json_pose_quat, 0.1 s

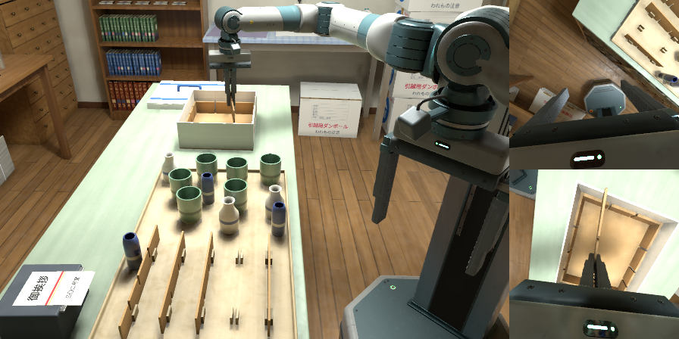R 206 -761 106, 0 0 -100, 81 -58 0, 3. L 549 67 257, 0 0 -100, 0 -100 0, 128. Base. Camera 1013 223 632, -58 -62 -53, -73 68 0
{"right": {"position": [0.206, -0.761, 0.106], "rotation": [0.000, -0.890, -0.456, -0.003], "gripper": 0.003}, "left": {"position": [0.549, 0.067, 0.257], "rotation": [0.001, -1.000, 0.000, 0.001], "gripper": 0.128}, "base": [0.000, 0.000, 0.000]}

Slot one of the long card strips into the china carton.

{"right": {"position": [0.206, -0.761, 0.084], "rotation": [0.001, -0.920, -0.393, -0.003], "gripper": 0.000}, "left": {"position": [0.550, 0.067, 0.257]}, "base": [0.000, 0.000, 0.001]}
